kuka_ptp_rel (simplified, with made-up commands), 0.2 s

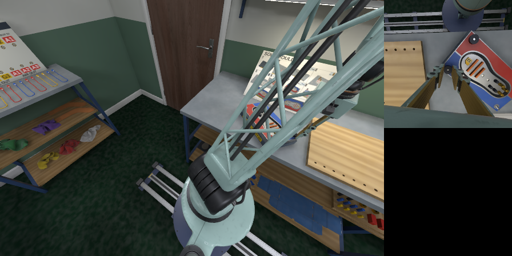R joints 115 18 132 0 31 165, -189 -470 83, 0 0 -100, 99 -17 0, 26. Torso joints 21. Base. Camera 23 147 595, 36 -52 -77, -83 -56 0

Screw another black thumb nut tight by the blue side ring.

PTP_REL {A1 -0.01, A2 -0.01, A3 0.01, A4 -0.04, A5 -0.01, A6 -7.22}
GRIP(38.1)
